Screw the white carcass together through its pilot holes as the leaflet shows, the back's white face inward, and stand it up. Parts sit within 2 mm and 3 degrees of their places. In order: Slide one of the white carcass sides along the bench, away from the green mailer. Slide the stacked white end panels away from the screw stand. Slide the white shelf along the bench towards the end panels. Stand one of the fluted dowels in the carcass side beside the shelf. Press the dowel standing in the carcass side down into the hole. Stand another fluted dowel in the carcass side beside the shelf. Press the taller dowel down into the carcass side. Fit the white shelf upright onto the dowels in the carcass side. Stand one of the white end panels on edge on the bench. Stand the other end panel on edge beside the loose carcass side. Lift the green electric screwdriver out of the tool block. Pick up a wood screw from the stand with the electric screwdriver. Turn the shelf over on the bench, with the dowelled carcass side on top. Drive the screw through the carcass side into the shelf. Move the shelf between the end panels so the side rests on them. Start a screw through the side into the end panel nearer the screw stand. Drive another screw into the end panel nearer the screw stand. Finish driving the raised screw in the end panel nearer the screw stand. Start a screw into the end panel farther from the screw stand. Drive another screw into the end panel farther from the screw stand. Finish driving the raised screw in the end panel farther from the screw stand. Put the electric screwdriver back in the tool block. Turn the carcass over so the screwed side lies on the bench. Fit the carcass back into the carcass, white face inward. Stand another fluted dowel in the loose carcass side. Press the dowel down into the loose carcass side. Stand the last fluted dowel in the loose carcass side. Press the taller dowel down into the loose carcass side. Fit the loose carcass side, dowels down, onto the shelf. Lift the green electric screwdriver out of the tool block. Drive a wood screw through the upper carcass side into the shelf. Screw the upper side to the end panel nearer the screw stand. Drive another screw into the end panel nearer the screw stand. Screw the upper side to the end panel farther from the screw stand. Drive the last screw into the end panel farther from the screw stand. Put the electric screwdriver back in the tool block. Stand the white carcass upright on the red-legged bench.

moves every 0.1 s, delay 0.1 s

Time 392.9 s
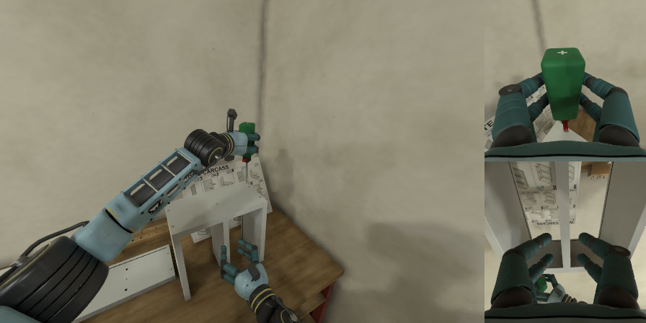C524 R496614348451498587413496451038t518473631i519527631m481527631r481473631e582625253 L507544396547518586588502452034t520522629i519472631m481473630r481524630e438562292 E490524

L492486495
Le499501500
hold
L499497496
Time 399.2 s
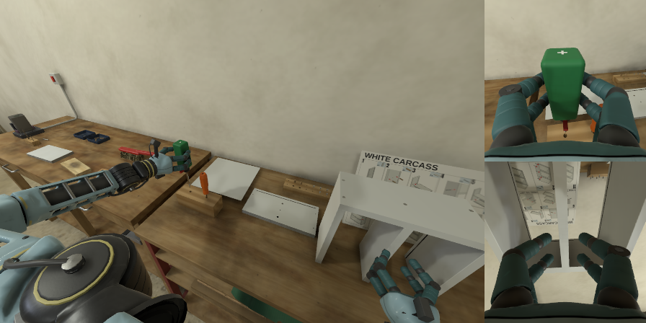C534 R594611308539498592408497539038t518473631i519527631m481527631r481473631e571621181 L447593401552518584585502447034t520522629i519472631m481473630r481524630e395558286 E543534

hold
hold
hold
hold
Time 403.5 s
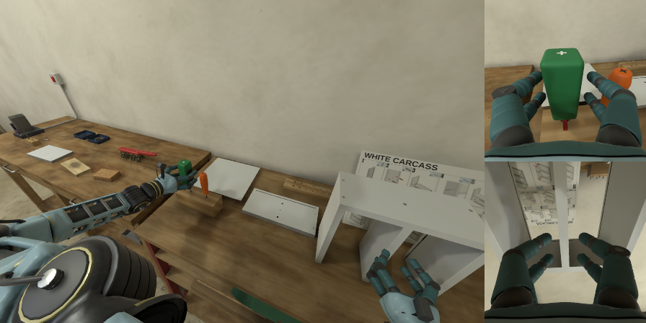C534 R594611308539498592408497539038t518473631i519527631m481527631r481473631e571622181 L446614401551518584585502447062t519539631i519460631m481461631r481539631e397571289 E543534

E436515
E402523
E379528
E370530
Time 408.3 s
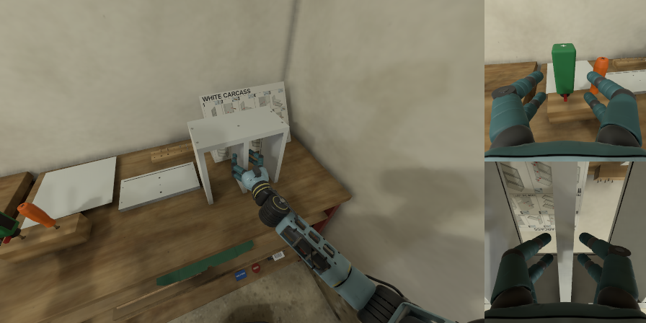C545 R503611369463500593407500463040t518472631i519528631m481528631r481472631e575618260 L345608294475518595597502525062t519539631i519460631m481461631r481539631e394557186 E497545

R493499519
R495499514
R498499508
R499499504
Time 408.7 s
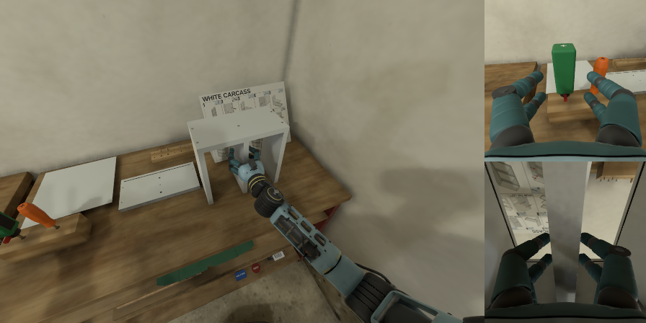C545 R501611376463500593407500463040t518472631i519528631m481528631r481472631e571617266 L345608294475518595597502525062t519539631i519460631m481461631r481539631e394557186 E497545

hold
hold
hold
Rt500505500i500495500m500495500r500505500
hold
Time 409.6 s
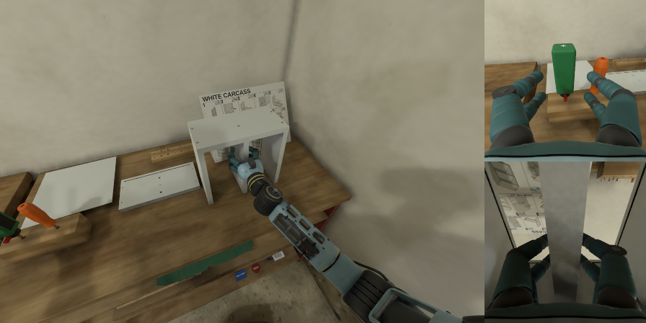C545 R500611376463500593407500463027t518479631i519522631m481522631r481478631e570616267 L345608294475518595597502524062t519539631i519460631m481461631r481539631e394557186 E497545

Rt500505500i500495500m500496500r500505500
Rt500505500i500495500m500496500r500505500
Rt500505500i500495500m500496500
Rt500501500i500495500m500496500r500505500
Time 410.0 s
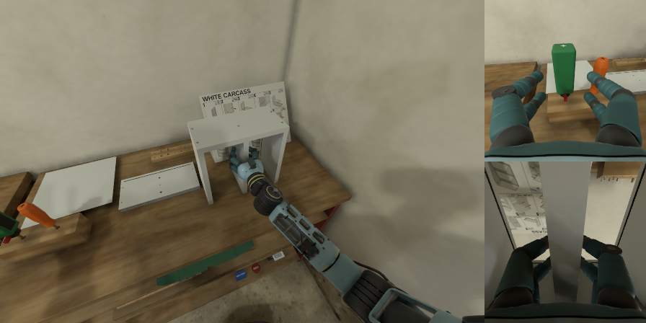C545 R500611376463500593407500463016t518484631i519517631m481517631r481484631e570616267 L345608294475518595597502524062t519539631i519460631m481461631r481539631e394557186 E497545

Ri500500499m500498500r500505500
Rt500509497i500487495m500488496r500512496
Rt500526486i500464477m500465479r500534478
Rt500537473i500450455m500451456r500548455
Rt500539468i500448446m500449447r500549447
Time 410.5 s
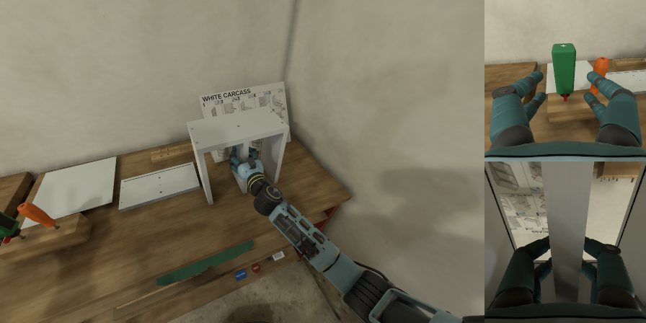C545 R500611376463500593407500463012t518487631i519515631m481515631r481487631e570616267 L345608294475518595597502524062t519539631i519460631m481461631r481539631e394557186 E497545

Rt500538470i500449447m500450448r500548449
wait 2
R502495498500501501500
R503489497
R504481494
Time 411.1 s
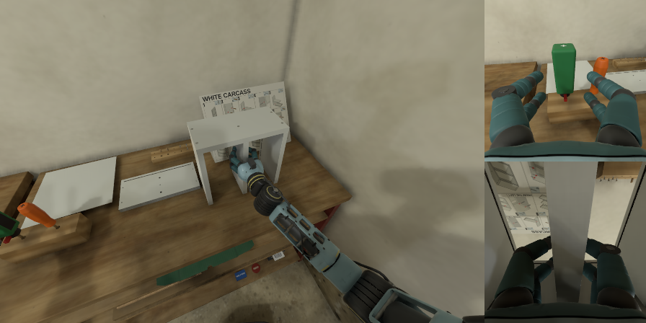C545 R500611376462500593407500462010t518488630i519515631m481515630r481488630e570616267 L345608294476518595597502524062t519539631i519460631m481461631r481539631e394557186 E497545

R506472491
R507462486502501499500
R508455483503502496500
R508459485505502490500
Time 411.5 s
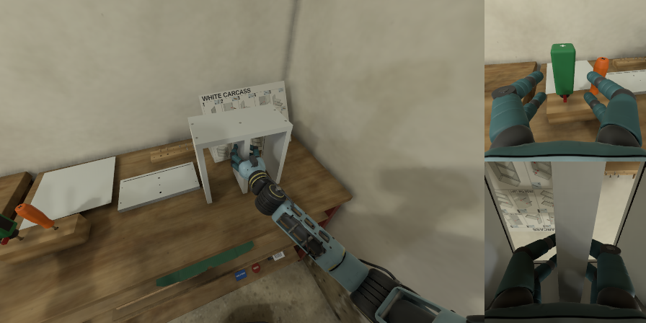C545 R502606373463501593407500463010t519489630i519515631m481515630r481488630e574615266 L345608293476518595597502524062t519539631i519460631m481461631r481539631e394557185 E497545

R506466488507502484500
R504475492509502478500
R502482494511501474500
R502485495512501472500
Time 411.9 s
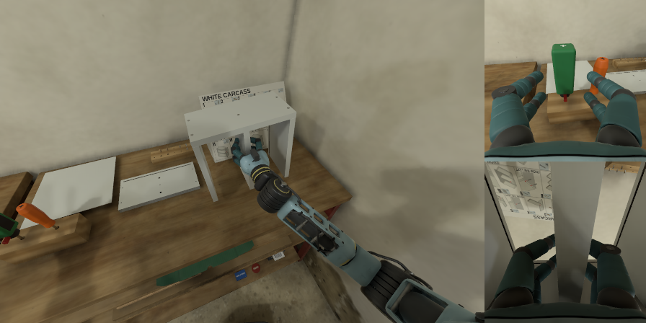C545 R504596370466501594407515466010t519489630i519515631m481515630r481488630e580612270 L345608293476518595597502524062t519539631i519460631m481461631r481539631e394557185 E497545

R502488495512500471500
R501490495512500471500
R501492496512500471500
R501492496512500471500
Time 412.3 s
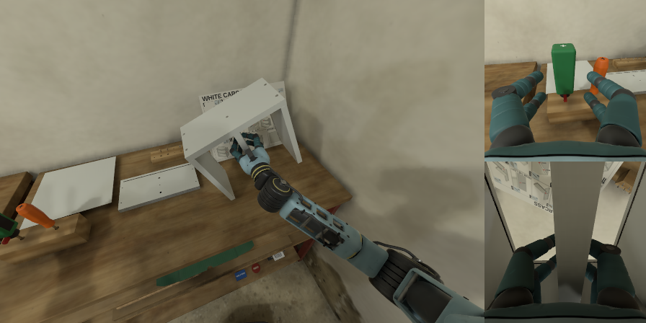C545 R504593369466501594417546470010t519489629i519515631m481515631r481488630e585608275 L345608293476518595597502524062t519539631i519460631m481461631r481539631e394557185 E497545

R500493497512500471500
R501494496511501471500
R500495496511501471500
R501495496511500471500
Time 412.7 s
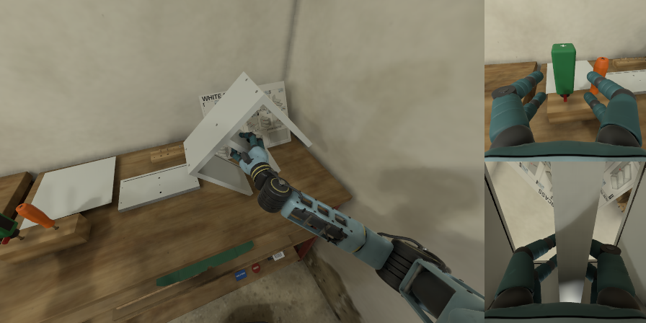C545 R503592369467500594436573477010t519489629i519515631m481515631r481489630e588603278 L345608293475518595597502524062t519539631i519460631m481461631r481539631e394557185 E497545

R500496497511500471500
R500497497511500471500
R500498497511500471500
R501499497511500471500
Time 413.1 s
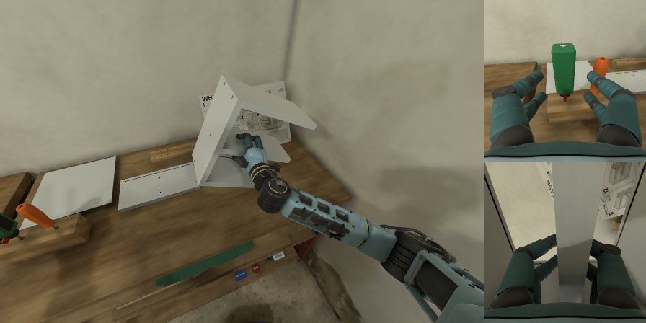C545 R503593368467501594463592486010t518489629i519515631m481515631r481489630e589599282 L345608293475518595597502524062t519539631i519460631m481461631r481539631e394557185 E497545

R501500497511500471500
R501501497511500471500
R501501497511500471500
R501503497511500471500
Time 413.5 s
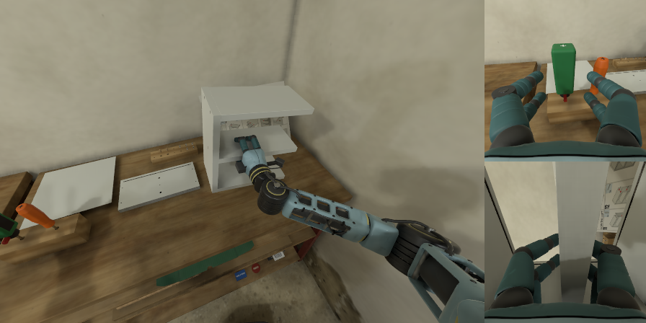C545 R503594368467501595494600497010t518489629i519516631m481516631r481489629e591596284 L345608293475518595597502524062t519539631i519460631m481461631r481539631e394557185 E497545

R501503498512499471500
R501504498512499471500
R502505498511499471500
R502507497511500471500
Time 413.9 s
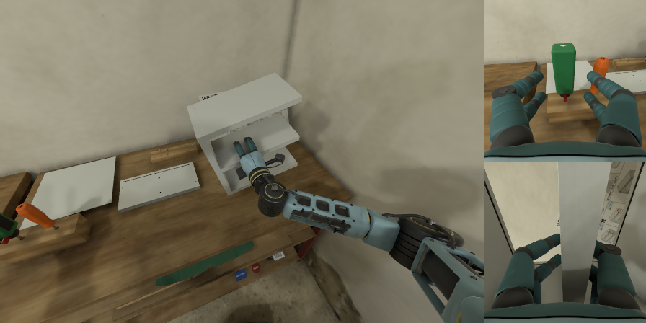C545 R503596368467500594526596509010t518490629i519516631m481516631r481490629e592593286 L345608293475518595597502524062t519539631i519460631m481461631r481539631e394557185 E497545

R502508497511500471500e501490507
R502509497511500471500e500491507
R503510497511499471500e500491507
R503511498511499471500e500492506
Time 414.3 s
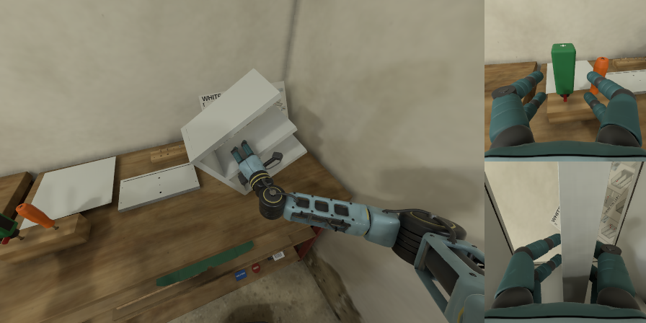C545 R503600367467500594554582519010t518490629i519516631m481516631r481490629e592590288 L345608293475518595597502524062t519539631i519460631m481461631r481539631e394557185 E497545

R504512498511499471500e500493505
R504513498512499472500e499493505
R504515497512500472500
R505516497512500472500
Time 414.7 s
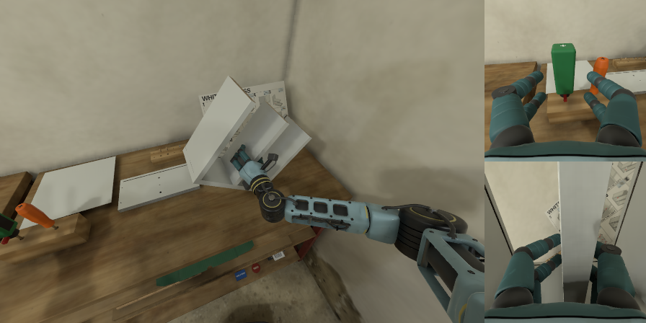C545 R503604367466500594577558528010t518490629i519516631m481516631r481490629e593588289 L345608293475518595597502524062t519539631i519460631m481461631r481539631e394557185 E497545

R505518497511500472500
R506519497510499473500
R507520498510499475500
R507519498509499478500
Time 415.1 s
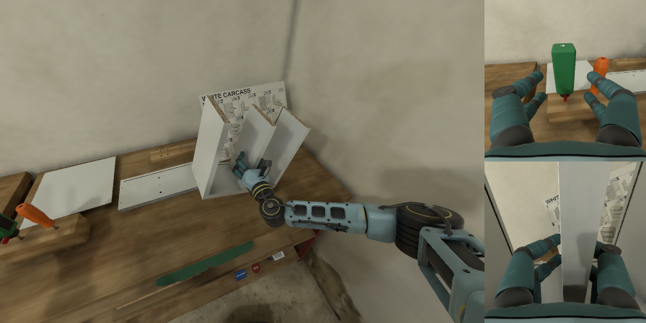C545 R505611367465500594590529533010t518489629i519516631m481516631r481489629e592587290 L345608293475518595597502524062t519539631i519460631m481461631r481539631e394557185 E497545

R506516498507499482500
R504512497505500487500
R503507497504500491500
R502503497503500494500
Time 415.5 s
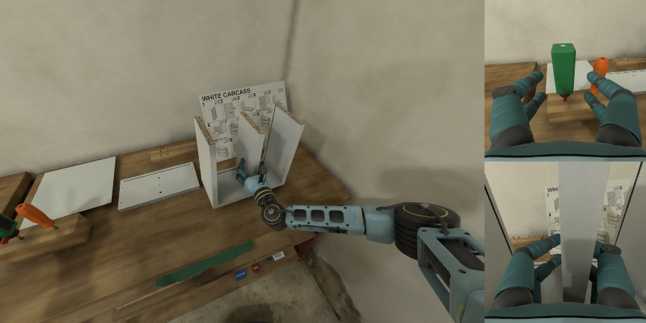C545 R506618367464500593593506536010t518489629i519516631m481516631r481489629e592587290 L345608293475518595597502524062t519539631i519460631m481461631r481539631e394557185 E497545

R502499498
hold
hold
hold
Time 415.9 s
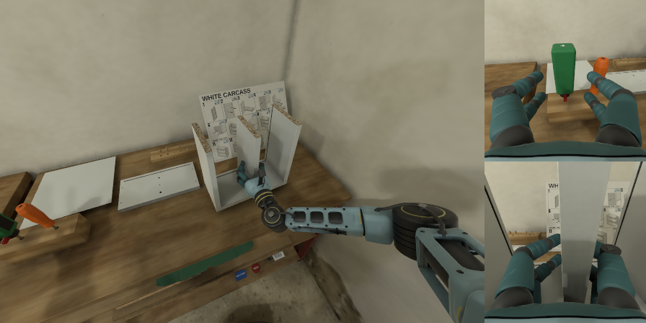C545 R507620367464500593593500536010t518489629i519516631m481516631r481489629e591587290 L345608293475518595597502524062t519539631i519460631m481461631r481539631e394557185 E497545

R500499498500502501500
R500503498501503501500
R499507498501504500500
R499509498501504500500
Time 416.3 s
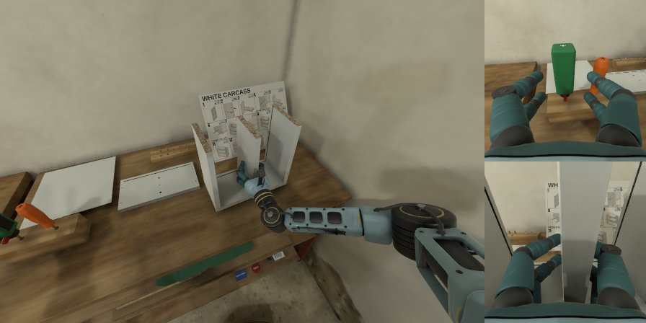C545 R506621367466500594594501534010t518489629i519516631m481516631r481489629e591588290 L345608293475518595597502524062t519539631i519460631m481461631r481539631e394557185 E497545

R500509498
R500508498500503500500
hold
hold
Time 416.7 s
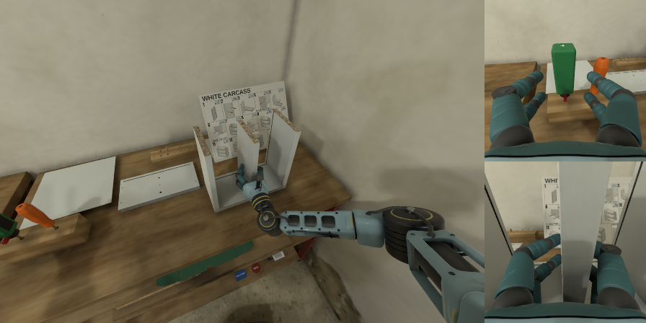C545 R506625367469500595595501531010t518489629i519516631m481516631r481489629e588591290 L345608293475518595597502524062t519539631i519460631m481461631r481539631e394557185 E497545

R501497498
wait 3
R501499498t501529481i500454464m500455465r500541466
Rt500511495i500481492m500481492r500517492
Rt500499500i500501500m500501500r500499500
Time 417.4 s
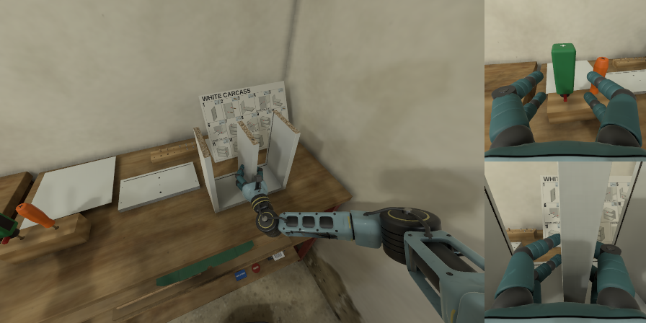C545 R506625367470500595595500530010t518489629i519516631m481516631r481489629e587591290 L345608293475518595597502524062t519539631i519460631m481461631r481539631e394557185 E497545

Rt500497500i500503500m500503500r500497500
Rt500495500i500505500m500505500r500495500
Rt500486500i500512499m500512499r500485500
Rt500486501i500512499m500512499
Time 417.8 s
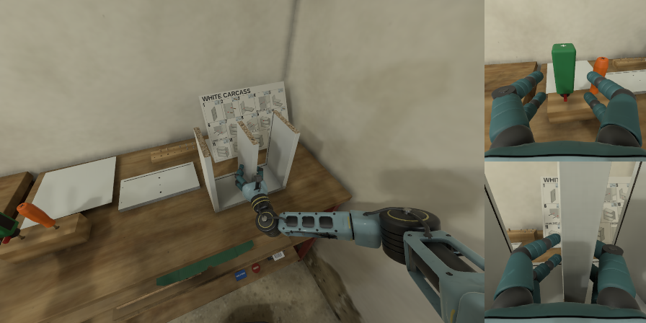C545 R506625368470500595595500530018t518486629i519520631m481520631r481486630e587591291 L345608294475518595597502524062t519539631i519460631m481461631r481539631e393557186 E497545

Ri500507500m500507500r500489501
Rt500496501i500502500m500501500
hold
Ri500499500
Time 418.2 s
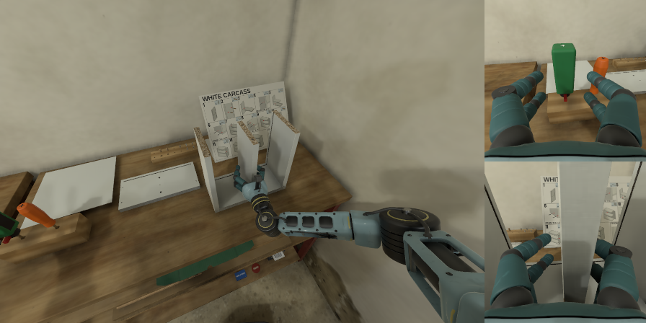C545 R506625368470500595595500530041t518472631i519529631m481528631r481472631e587591291 L345608294476518595597502524062t519539631i519460631m481461631r481539631e393557186 E497545

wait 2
E508500
E532499
E566497
E597495
E615494
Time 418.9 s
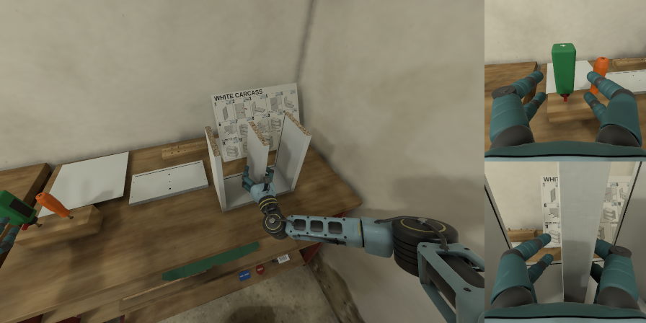C544 R520625367480500598598500520040t518472631i519529631m481528631r481472631e592591282 L352608309485518597599502515062t519539631i519460631m481461631r481539631e389557197 E503544

E612494
E590495
E556497
hold
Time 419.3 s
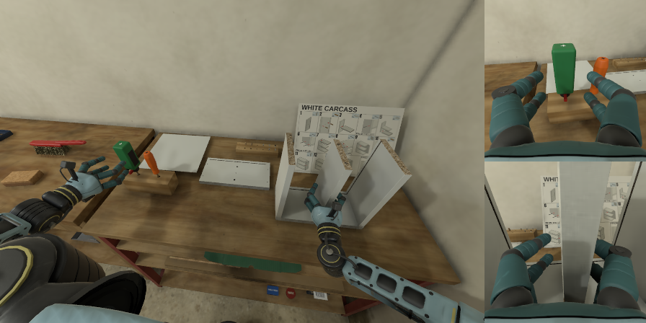C543 R577626345524500597597500476040t518472631i519529631m481528631r481472631e605592238 L400608367529518594595502470062t519539631i519460631m481461631r481539631e386558250 E528543

hold
hold
hold
hold
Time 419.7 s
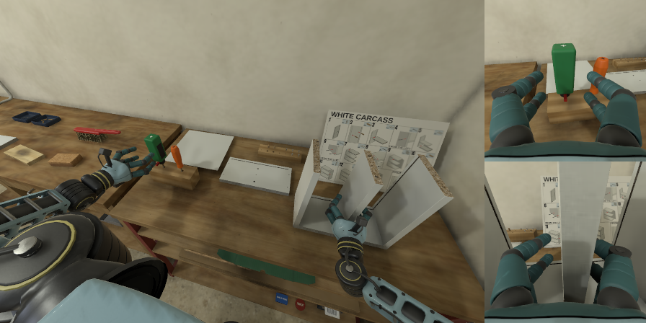C543 R587626337534500594594500466040t518472631i519529631m481528631r481472631e605592228 L414608376538518591592502461062t519539631i519460631m481461631r481539631e388558261 E534543

hold
R498500493 L503496498498500495500t500492500i500508500m500509500r500492500
R496500487 L506492498495499490500t500488500i500512500m500512500r500488500
R493500478 L511486497492499482500t500488500i500512500m500512500r500488500
R491499471 L515482496489498476500t500488500i500512500m500512500r500488500
R488499463 L520478496485498469500t500489500i500512500m500512500r500488500
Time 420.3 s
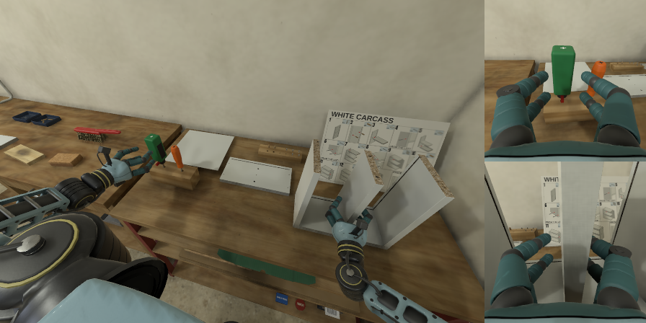C543 R586626335534500594594500466040t518472631i519528631m481528631r481472631e606592226 L415607375539519590592493462043t519529631i519470631m481470631r481530631e388556261 E534543

R486499458 L523475496482497464500t500494500i500505500m500505500r500495500
R486499456500501501500e507500478 L525473496480497460500t500496500i500505500m500505500r500495500
R487499457500502503500 L526473497479496459500t500496499i500505499m500504499r500495499e503471505
R492498462501505508500 L527473497478495458500t500490496i500514495m500514495r500486495
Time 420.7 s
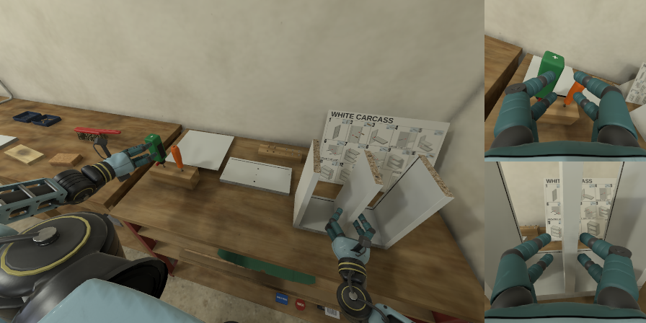C543 R582626323534501594594500466040t518472631i519528631m481528631r481472631e608593219 L421600375543520588584455469024t519519631i519479631m481479631r481521631e388546263 E534543

R497499469502507514500 L527474498477494458500t500497499i500505499m500504499r500495499
R504498476503508518500 L527475498476494459500t500503501i500499501m500499501r500502501
R509498482504506519500 L526477498476494459500
R512498486505501516500 L526478499475493459500m500496502e506479506
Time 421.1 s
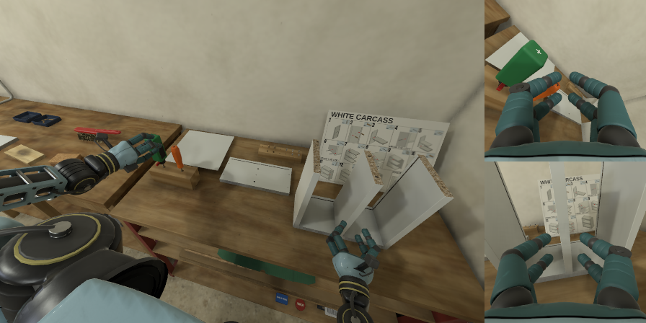C543 R580626313539504592591512461040t518472631i519528631m481528631r481472631e609593213 L430592374547521586556418490012t519515630i519486629m481486629r481513630e390538265 E534543

R512499489506497512500 L526479499475492459500
R511499491506494507500 L526481500474491460500
R508499493505493504500 L525483500474491460500
L525484501474490461500
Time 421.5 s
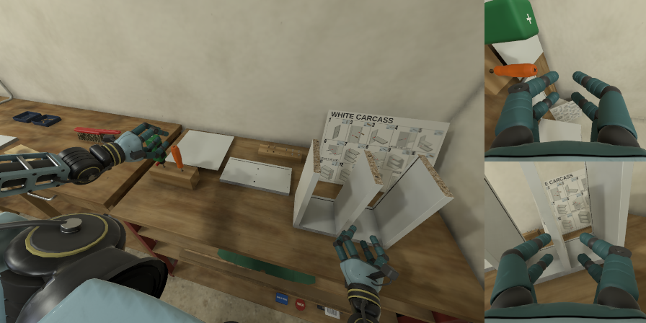C543 R584625309538504592589528462040t518472631i519528631m481528631r481472631e611592208 L438585374550523583515403518019t519518631i519483631m481482631r481518631e391532267 E534543

R502500498502497501500 L524487502474489461500e501497505
R501499499 L524489502473488461500e499504504
L523491503473488461500
L522493503474487462500
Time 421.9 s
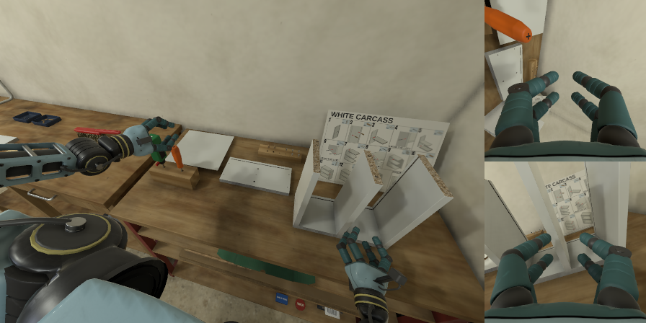C543 R585625308534502594590530467040t518472631i519528631m481528631r481472631e612590206 L445581375551526582472415544019t519518631i519483631m481482631r481518631e392530268 E534543

L522495503474486462500
L522498503474485463500
L521500504474485463500
L520503505474484463500
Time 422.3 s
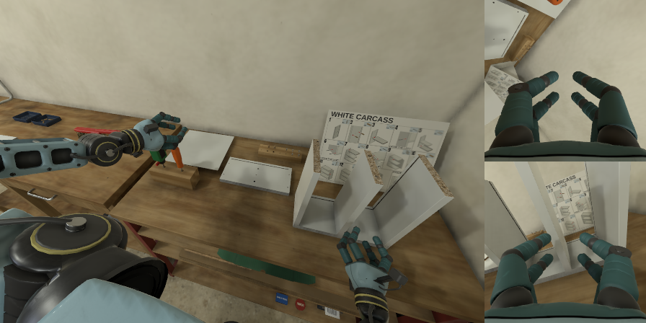C543 R585625308533502594590530467040t518472631i519528631m481528631r481472631e613590206 L452579377550528582436449557019t519518631i519483631m481482631r481518631e392529272 E534543

L518506506474483463500
L517509506474481463500
L516511506475480463500
L515514507476479464500
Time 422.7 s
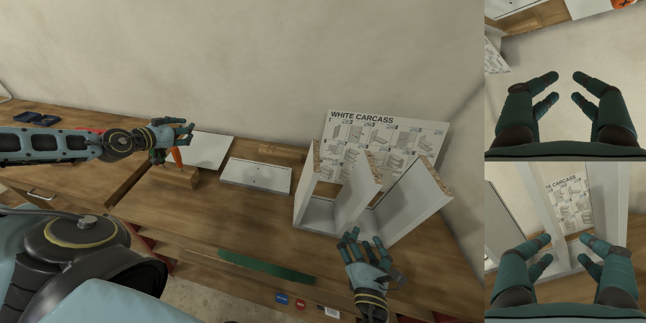C543 R585625308533502594590530467040t518472631i519528631m481528631r481472631e612590206 L458581379547532582414495551019t519518631i519483631m481482631r481518631e395525279 E534543

L514517507476479464500e505504527
L513521508477478464500e503510528
L511523508478477464500
L510527509478476464500
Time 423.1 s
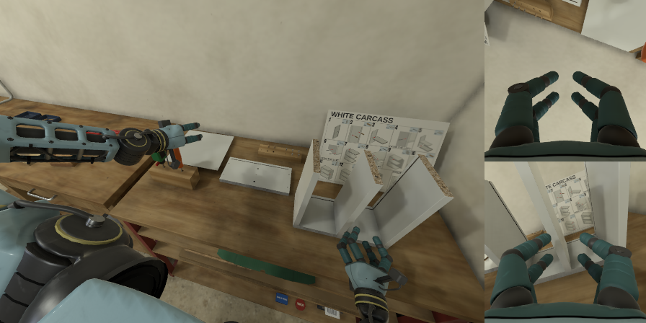C543 R585625308534502594590530467040t518472631i519528631m481528631r481472631e612590206 L462586382542537583413541526019t519518631i519483631m481482631r481518631e396526287 E534543

L509530509479475464500
L508534509480475465500
L507537510481474465500
L506542511482473466500
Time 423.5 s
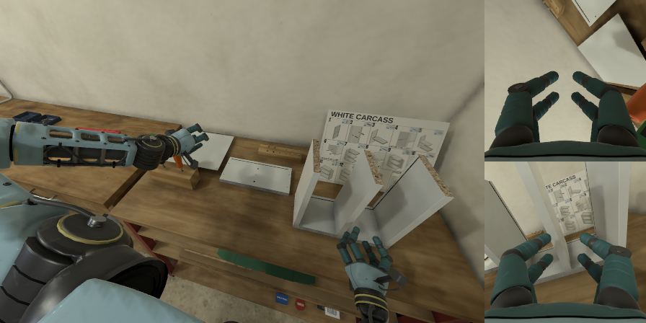C543 R585625308533502594590530467040t518472631i519528631m481528631r481472631e612590206 L465596385535541584433574492019t519518631i519483631m481482631r481518631e396534295 E534543

L505547511483472467500
L504552512485472471500
L502556512487474475500
L500556512490478483500
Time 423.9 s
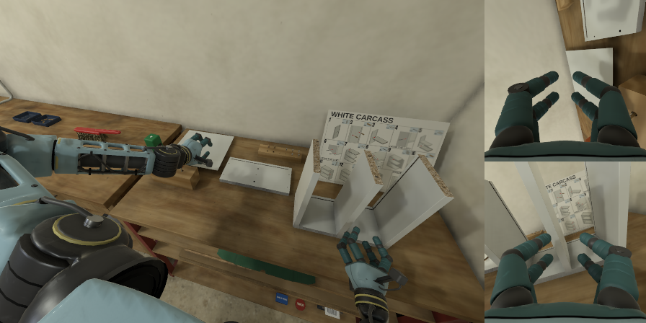C543 R585625308533502594590530467040t518472631i519528631m481528631r481472631e612590206 L467610389526546585470587462019t519518631i519483631m481482631r481518631e398547304 E534543

L499554511493483490500
L498546508495488497500
L498539506497491500500
L498528504498494502500
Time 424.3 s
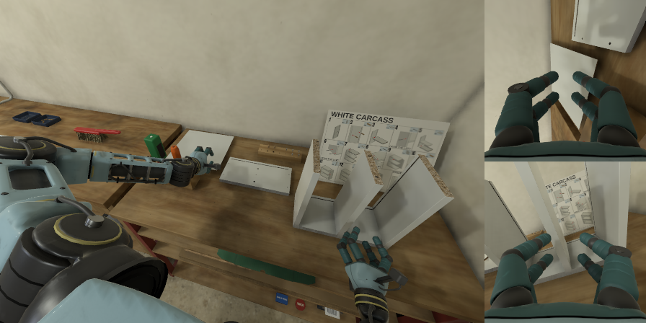C543 R585625308533502594590530467040t518472631i519528631m481528631r481472631e612590205 L466627393516551585493586450019t519518631i519483631m481482631r481518631e403559312 E534543

L499521503
L499512502
L499506500500499501500
L500501499
